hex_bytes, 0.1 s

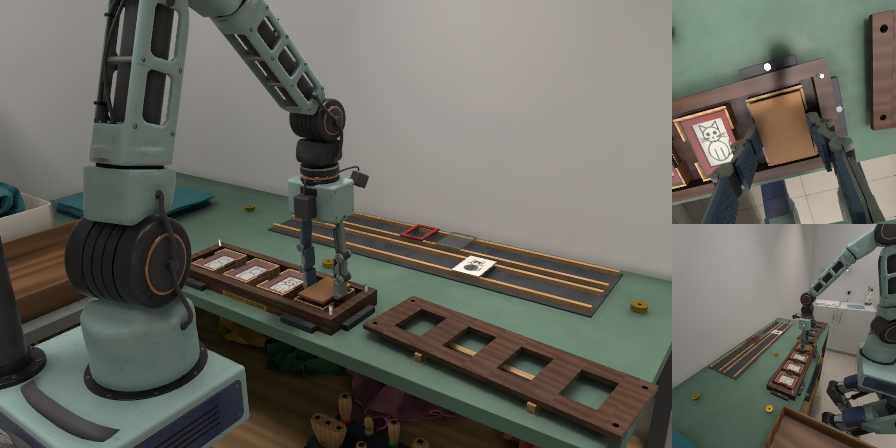R -34 457 952, 0 100 0, 79 0 -62, 55. Base. Camera 512, -1 35 94, 100 3 0

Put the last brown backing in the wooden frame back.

803803822800800800A80800800800
